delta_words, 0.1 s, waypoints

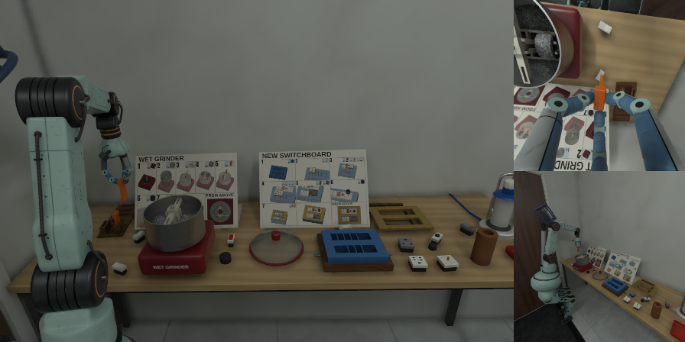R -479 442 982, 0 100 0, -89 0 45, 22, tips 0 -15 147, 12 9 146, -22 13 147. Base. Camera 724, -2 41 91, 100 5 0

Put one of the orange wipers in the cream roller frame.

R right 92 up 25 near 64 cw 1 close 14t500505498i494493496m500500500 B500500500
